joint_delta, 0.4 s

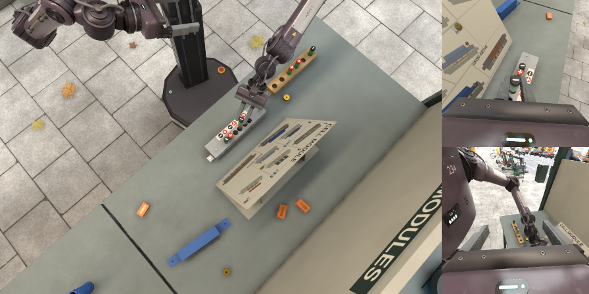R joints 1 61 31 144 -63 43 -111, 306 -103 1369, 3 95 -32, 99 2 16, 110. L joints 61 39 -102 97 -12 -17 -109, 509 -12 972, 43 -59 -69, -81 -59 0, 19. Torso joints 913. Base. Camera 808 -242 1976, -23 11 -97, 43 90 0

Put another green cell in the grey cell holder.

R499499501501500500501500 L488436493411503553472481 B500500500
